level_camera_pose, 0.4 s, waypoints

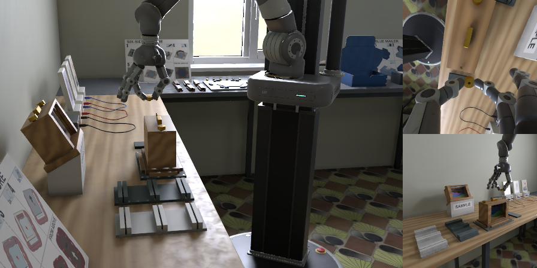R -179 363 1661, -3 100 -1, -93 -3 -36, 19, tips 0 -24 176, 30 95 176, 0 18 178, -30 96 176. Base. Camera 596, 0 29 96, 100 -2 0
R455591665497600499407497464019t500500500i500500500m500500500r500500500 B500500500

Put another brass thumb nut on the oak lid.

R462591665498600499416498446004t500511496m500483494
